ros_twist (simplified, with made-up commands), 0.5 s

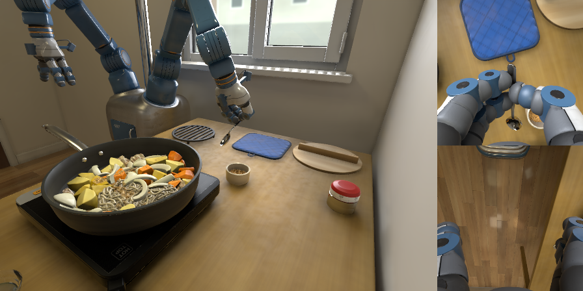R 441 75 245, 0 0 -100, 0 100 0, 115, tips 0 -72 116, 15 70 117, -15 70 117. L 209 635 156, -43 15 -89, 23 97 5, 0, tips 0 10 108, 15 -8 111, -15 -7 112. Camera 794 919 353, -78 -47 -42, -53 85 2

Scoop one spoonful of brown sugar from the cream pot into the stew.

right_twist: {linear: {x: 0.000, y: 0.000, z: 0.000}, angular: {x: 0.00, y: 0.00, z: 0.00}}
right_gripper: {position: 0.115}
right_thumb: {thumb_x: 0.000, thumb_y: 0.000, thumb_z: 0.000}
right_index: {index_x: 0.000, index_y: 0.000, index_z: 0.000}
right_middle: {middle_x: 0.000, middle_y: 0.000, middle_z: 0.000}
left_twist: {linear: {x: 0.064, y: 0.114, z: 0.040}, angular: {x: 0.11, y: 0.61, z: -0.23}}
left_gripper: {position: 0.000}
left_thumb: {thumb_x: 0.000, thumb_y: 0.000, thumb_z: 0.000}
left_index: {index_x: 0.000, index_y: 0.000, index_z: 0.000}
left_middle: {middle_x: 0.000, middle_y: 0.000, middle_z: 0.000}
